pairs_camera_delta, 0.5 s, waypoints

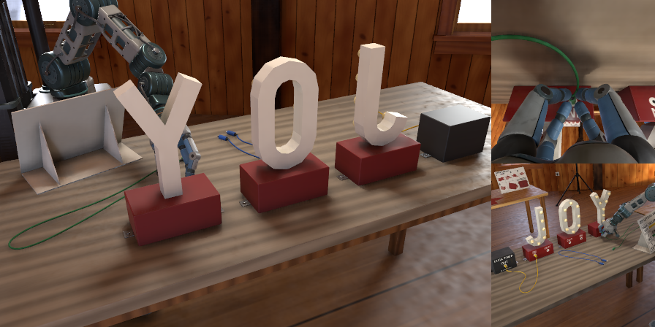R -154 41 1105, 30 92 -24, 83 -38 -40, 15, tips 0 -18 158, 19 0 158, 0 17 157, -17 0 157. Base. Camera 599, -3 -88 -47

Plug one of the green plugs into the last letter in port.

position x=+0 y=-1 z=-1 rotation rx=-0.3 ry=+0.3 rz=-0.1 grip=-15 thumb thumb_x=+0 thumb_y=+19 thumb_z=-11 index index_x=-28 index_y=+0 index_z=-17 middle middle_x=+0 middle_y=-25 middle_z=-16 ring ring_x=+26 ring_y=+0 ring_z=-16 | base forward=+0 left=+0 turn_left=+0.0
